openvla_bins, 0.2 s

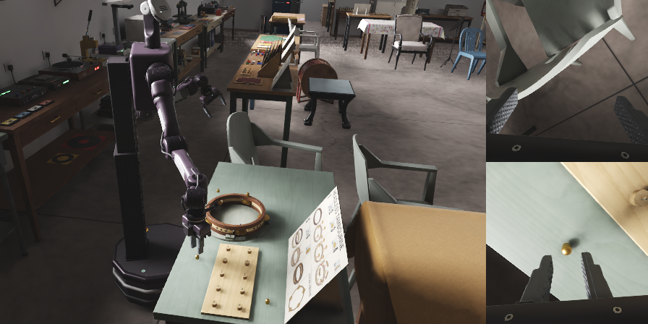R -167 309 1420, -3 89 45, 66 36 -66, 32. L -155 -316 2342, 39 70 60, -70 65 -30, 110. Base. Camera 973, 3 -89 -45

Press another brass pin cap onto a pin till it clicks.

127 140 134 128 128 128 73 128 128 128 128 128 128 255 128 128 128
